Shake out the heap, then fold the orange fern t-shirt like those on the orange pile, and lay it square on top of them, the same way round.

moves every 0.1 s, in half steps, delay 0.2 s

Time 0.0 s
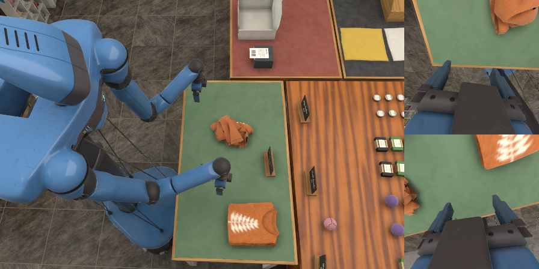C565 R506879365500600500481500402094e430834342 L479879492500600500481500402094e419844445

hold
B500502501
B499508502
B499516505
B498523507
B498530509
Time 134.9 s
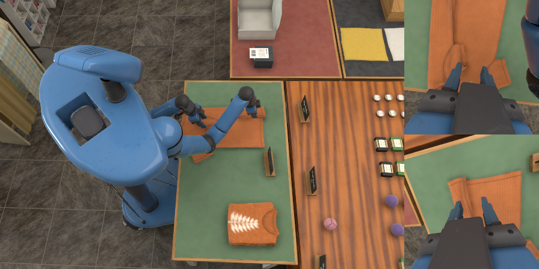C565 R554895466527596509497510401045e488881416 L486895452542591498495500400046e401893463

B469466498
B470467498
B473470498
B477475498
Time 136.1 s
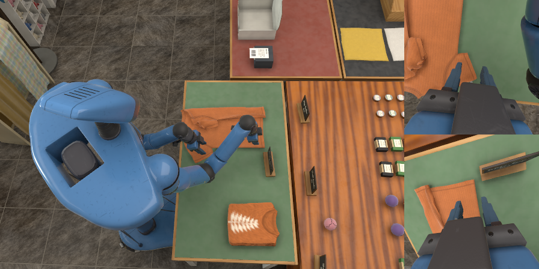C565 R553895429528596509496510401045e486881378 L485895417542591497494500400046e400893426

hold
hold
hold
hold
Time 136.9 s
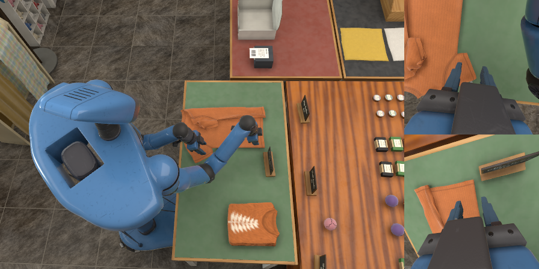C565 R553895429528596509496510401045e487881378 L485895416542591497494500400046e400893426

R499510503499500503500 L492512501499500504500
R499522504498500507500 L485524501501500508500
R499530509497500509500 L479532501502498512500
R499534509495498510500 L477538501501498515500
R499536509495498510500 L477538501501500515500
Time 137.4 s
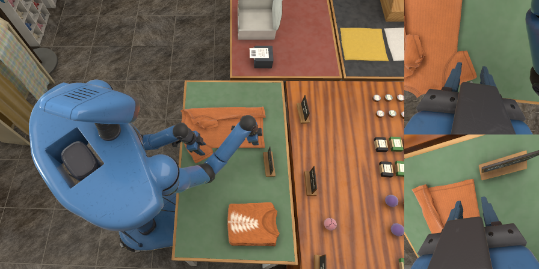C565 R553897429525596508496509401045e487881378 L483897416540592498494500400046e398894426

R499534511495500510500 L475538502501500515500
R499530509496500508500 L479534501500498513500
R497524505498500507500 L484526501501498510500
R499514503 L489514499
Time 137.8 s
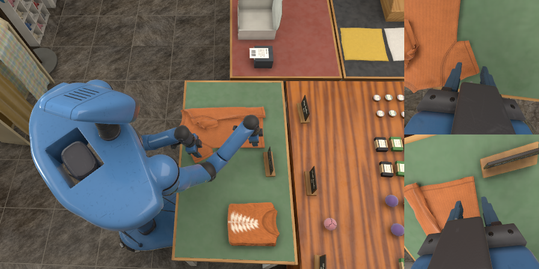C565 R553905431517598504496505400045e488879380 L478906417529596498495500400046e395894427

L496504499501500502500
hold
hold
hold
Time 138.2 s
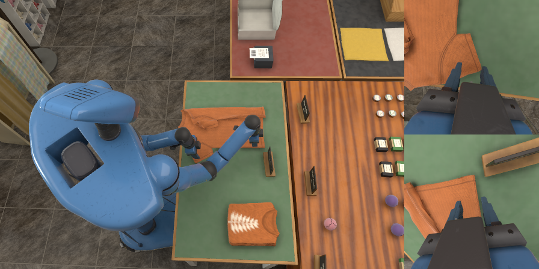C565 R553909432514599503496504400045e489879380 L476910417524597499496500400046e394894427

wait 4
L501498515500500500497
L502498531502500499493
L502498544
L502496552503500501488
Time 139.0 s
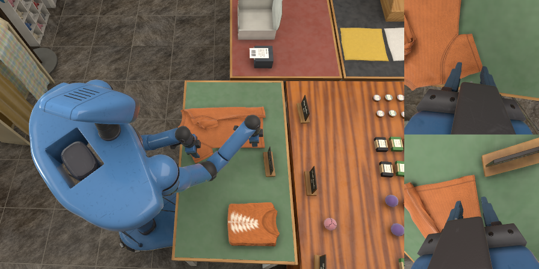C565 R553909432514599503496504400045e489879380 L476910419524597499496500400046e394894427

L504496562504500501500
L505498568504498501494
L505498572506498500500
L506496576506500498494
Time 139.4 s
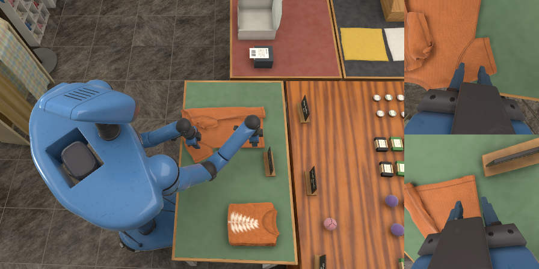C565 R553909432514599503496504400045e489879380 L477909431524597502496503400028e394894429

L507496578506500498500
L509498579506500500493
L509500579506498500500
L510500577506498500496
